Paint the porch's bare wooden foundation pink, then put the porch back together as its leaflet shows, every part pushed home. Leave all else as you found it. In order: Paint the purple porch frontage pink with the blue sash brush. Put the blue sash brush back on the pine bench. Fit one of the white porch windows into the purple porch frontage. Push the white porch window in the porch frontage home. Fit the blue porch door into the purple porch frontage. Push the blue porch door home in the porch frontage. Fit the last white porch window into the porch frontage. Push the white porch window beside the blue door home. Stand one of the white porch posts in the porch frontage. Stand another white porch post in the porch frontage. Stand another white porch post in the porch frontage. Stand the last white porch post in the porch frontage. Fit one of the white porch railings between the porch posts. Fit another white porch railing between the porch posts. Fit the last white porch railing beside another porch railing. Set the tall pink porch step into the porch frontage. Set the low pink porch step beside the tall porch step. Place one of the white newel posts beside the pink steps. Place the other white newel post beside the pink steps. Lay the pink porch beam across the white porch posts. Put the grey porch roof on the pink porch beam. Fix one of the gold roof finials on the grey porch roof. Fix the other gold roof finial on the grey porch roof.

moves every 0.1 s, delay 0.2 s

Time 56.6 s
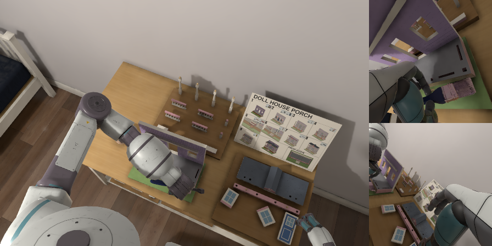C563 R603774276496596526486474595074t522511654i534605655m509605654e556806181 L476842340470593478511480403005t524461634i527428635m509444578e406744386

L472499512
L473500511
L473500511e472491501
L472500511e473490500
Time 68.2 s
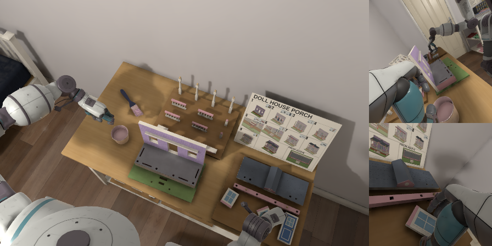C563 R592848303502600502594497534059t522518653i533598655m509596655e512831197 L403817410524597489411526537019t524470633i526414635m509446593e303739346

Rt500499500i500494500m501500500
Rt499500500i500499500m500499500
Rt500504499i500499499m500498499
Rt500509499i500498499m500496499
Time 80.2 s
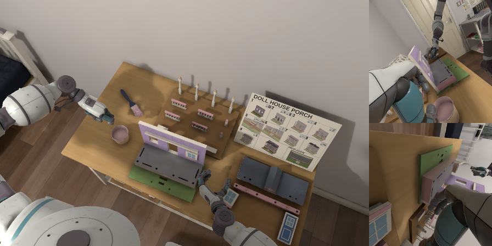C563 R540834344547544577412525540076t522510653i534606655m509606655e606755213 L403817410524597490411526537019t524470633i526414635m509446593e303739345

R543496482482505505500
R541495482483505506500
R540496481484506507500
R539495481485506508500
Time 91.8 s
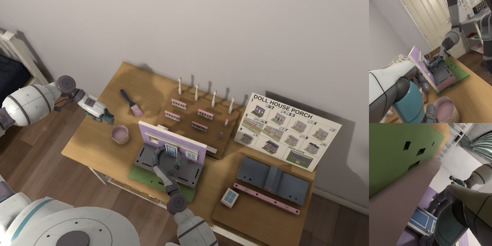C563 R480830376534497594406501534058t522519653i534597655m508597655e544826219 L403817410524597490411526537019t524470633i526414635m509446593e303739345

Rt500492501i500507500m500507500
Rt500490501
Rt500490500
Rt500492500i500500499
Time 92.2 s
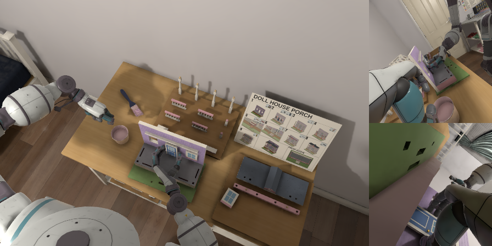C563 R480830376534497594406501534066t521516653i534602655m509602655e544826219 L403817410524597490411526537019t524470633i526414635m509446593e303739345

Rt500494500
R501500501
R499500496
R499500489500500500500t500498500
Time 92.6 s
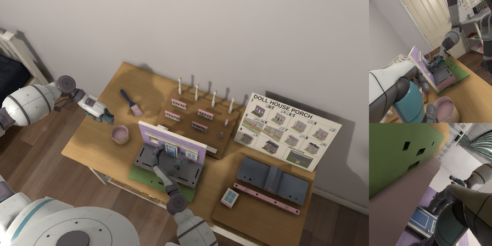C563 R480830376534497594406501534074t521509653i534603654m509604655e544826219 L403817410524597490411526537019t524470633i526414635m509446593e303739345

R507499485499503501500t500503500
R516497485499506502500t500505500
R520498488498507502500
R519499491498507502500
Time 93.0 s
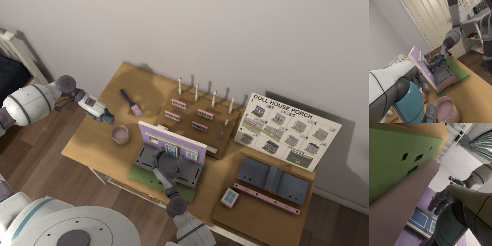C563 R483830371538498592408501538074t521509653i534603654m509604655e544825212 L403817410524596490411526537019t524470633i526414635m509446593e303739345

R514498497
R507500502500502500500t500501500
R503500505
R501500505
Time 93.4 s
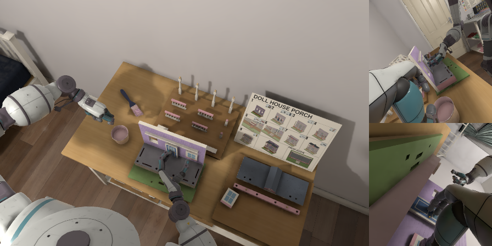C563 R490829369544501590410500544072t521511653i534603654m509604655e545824209 L403817410524597490411526537019t524470633i526414635m509446593e303739345

hold
Rm501500500
Rm501501500
hold
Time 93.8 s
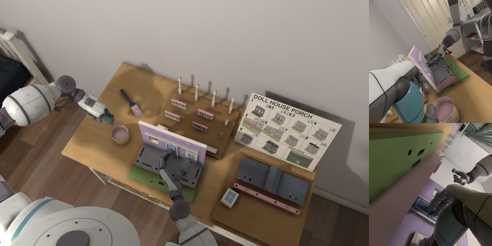C563 R490829370544500590410500544071t522512653i534603654m509603655e544825210 L403817410524597490411526537019t524470633i526414635m509446593e303739345

R501500501
R499500494m500501500
R497500487499501501500
R502502482495501502500
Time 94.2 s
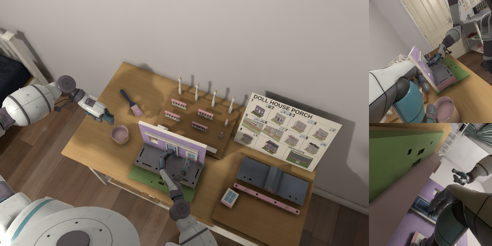C563 R490829369544500590410500544071t522512653i534603654m509604654e544824209 L403817410524597490411526537019t524470633i526414635m509446593e303739345

R511504481491501504500
R526506480487501506500e554469502
R538508479484501508500t500499500i500502500m500501500
R545506481483501509500
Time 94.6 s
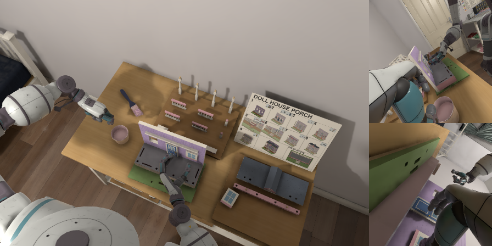C563 R494831361545514588411500545072t521512653i534604654m509604654e557817207 L403817410524596490411526537019t524470633i526414635m509446593e303739345

R545503483483501509500
R543499486483502509500
R541498488482502510500
R539497490482502510500
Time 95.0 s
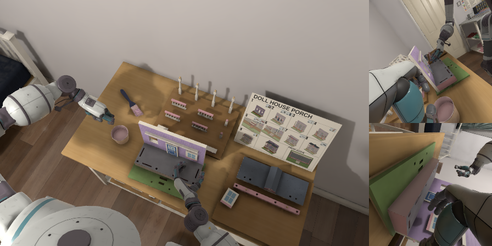C563 R513834353542541581411500547073t521511653i534605654m509605654e582795208 L403817410524597490411526537019t524470633i526414635m509446593e303739345

R538496491483502510500
R535495491483501510500
R533495492483501511500
R530496492483502511500
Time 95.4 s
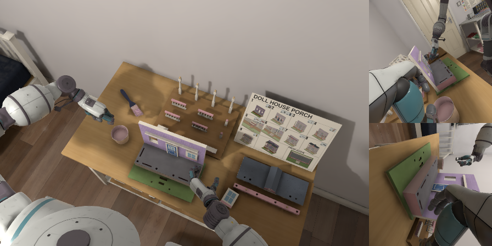C563 R527834348538562569413499548074t521511653i534605654m509605654e599771212 L403817410524597490411526537019t524470633i526414635m509446593e303739345

R528496492483502511500
R526497492483502510500
R525498492483502511500
R523501491483502511500
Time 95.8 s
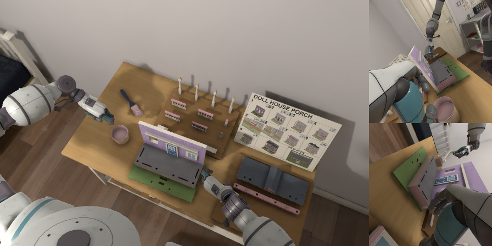C563 R539833343528582550414498551074t521511653i534605654m509605654e607751215 L403817410524597490411526537019t524470633i526414635m509446593e303739345

R521502490483501511500
R518505488483501511500
R517507488483502511500
R514511488484502511500
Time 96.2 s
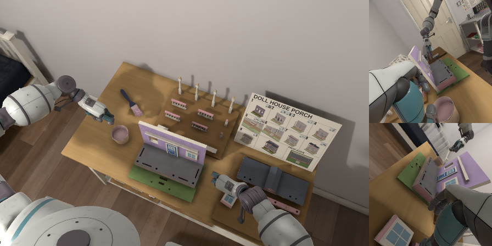C563 R547835338515595528415498553074t521511653i534605654m509605654e609743216 L403817410524597490411526537019t524470633i526414635m509446593e303739345

R511512489486501510500
R507510492489501507500
R504507496492501505500
R501504499
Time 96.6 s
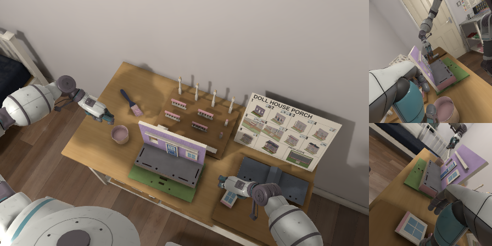C563 R552839332500600507417497555074t521511653i534605654m509605654e609745218 L403817410524597490411526537019t524470633i526414635m509446593e303739345

R500502500
hold
hold
R500508500
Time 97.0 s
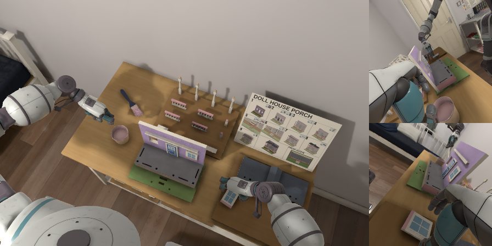C563 R552841331497600502417497556074t521511653i534605654m509605654e609746219 L403817410524597490411526537019t524470633i526414635m509446593e303739345

R499517500t500502500i500497500m500498500
R499519500t500501500i500498500m500499500
R501515500t500505500i500497501m500498500
R500508499t500502500m500498500
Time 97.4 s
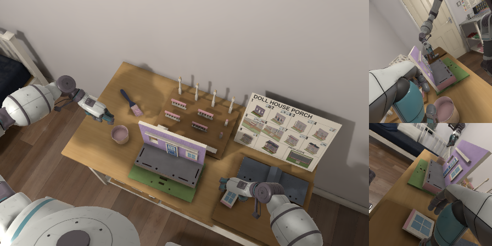C563 R552846331497600501417497556071t522512653i534603654m509604654e609749220 L403817410524597490411526537019t524470633i526414635m509446593e303739345

R499503499t500503500i500497500
R500500500t500499500i500499500
Rt500501500i500499500m500499500
Rt500504500i500496500m500495500
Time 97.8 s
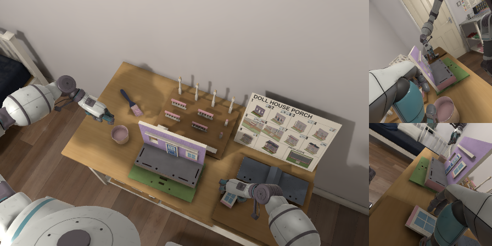C563 R552848331497600502417497556066t522515653i534601655m509602654e608750220 L403817410524597490411526537019t524470633i526414635m509446593e303739345

Ri500495500
Rt500504500i500495500m500495500
Rt500504500i500495500m500495500
Ri500495500m500495500
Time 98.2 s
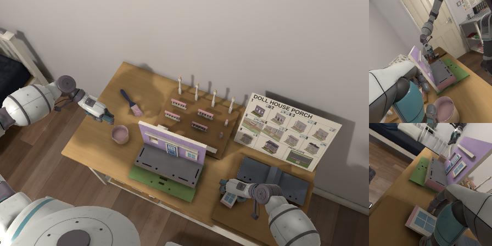C563 R552848331497600502417497556058t522518653i534596655m509597654e608750220 L403817410524597490411526537019t524470633i526414635m509446593e303739345

Rt500499500i500500499m500499500
Rt500503500i500499500
Rt500508499i500497499m500498499
Rt500511499i500495500m500496499
